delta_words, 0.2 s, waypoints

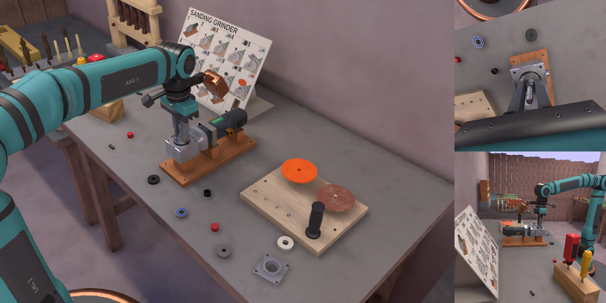R -125 675 913, 1 100 -1, -67 1 74, 21. Base. Camera 810, 0 63 78, 100 0 0

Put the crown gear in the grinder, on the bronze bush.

R down 3 tipaway 0 close 10 B500500500
